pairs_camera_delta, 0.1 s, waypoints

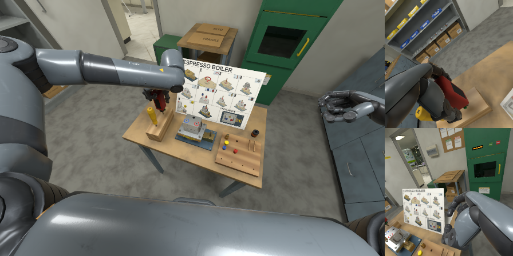R 401 -54 405, -75 21 63, 24 -80 55, 7, tips 17 29 108, 25 63 109, 6 44 74, -13 41 67. L -160 -141 616, 0 57 82, 96 23 -17, 67, tips 17 -5 124, 27 -88 125, 6 -88 125, -13 -40 67. Base. Head 5 56. Camera 1431, 0 -56 -83

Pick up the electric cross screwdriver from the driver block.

R: position x=+0 y=+0 z=+0 rotation rx=+0.0 ry=-0.2 rz=-0.6 grip=-1 thumb thumb_x=+0 thumb_y=+0 thumb_z=+0 index index_x=+0 index_y=+0 index_z=+0 middle middle_x=+0 middle_y=+0 middle_z=+0 ring ring_x=+0 ring_y=+0 ring_z=+0 | L: position x=+0 y=+0 z=-1 grip=-6 thumb thumb_x=+0 thumb_y=-3 thumb_z=+0 index index_x=+0 index_y=+4 index_z=+0 middle middle_x=+0 middle_y=+5 middle_z=+0 ring ring_x=+0 ring_y=+0 ring_z=+0 | base forward=+0 left=+0 turn_left=+0.0 | head pan=+0.5 tilt=-0.6
